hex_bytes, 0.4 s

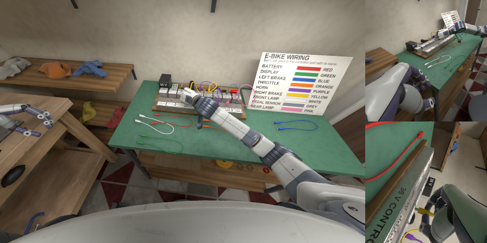R 43 447 527, 24 44 86, -96 0 27, 1, tips 17 34 106, 19 56 108, 6 45 62, -10 44 55, -22 42 50. L -495 355 241, 50 84 -22, -61 15 -78, 24, tips 15 -28 124, 21 -66 125, 4 -66 125, -12 -67 122, -27 -69 109. Base. Camera 538, 0 79 61, 100 0 0

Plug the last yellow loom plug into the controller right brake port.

85B7F48317507FA963FFF800800800800800800800800800800800800800800800800800800800800800C1A800800800800800800800800800800800800800800800800800800
